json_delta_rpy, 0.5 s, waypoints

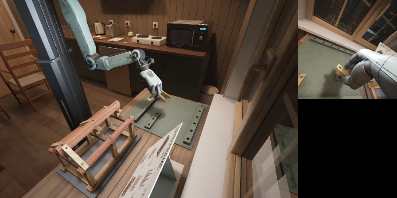R 560 -206 102, 5 0 -100, 61 -79 3, 12, tips 19 39 148, 31 70 150, 8 71 150, -14 46 70. Base. Camera 533 -960 594, -1 82 -57, 100 1 -2

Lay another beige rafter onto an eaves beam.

{"arm": {"position": {"x": -112.0, "y": -77.4, "z": 63.3}, "rotation": {"roll": 5.5, "pitch": -6.8, "yaw": -33.2}, "grip": 0.00, "thumb": {"thumb_x": 2.3, "thumb_y": 22.6, "thumb_z": -7.6}, "index": {"index_x": -2.1, "index_y": -11.7, "index_z": -4.1}, "middle": {"middle_x": -0.6, "middle_y": -9.7, "middle_z": -4.5}, "ring": {"ring_x": 0.0, "ring_y": -0.1, "ring_z": 0.0}}, "base": {"forward": -0.1, "left": 0.0, "turn_left": 0.0}}
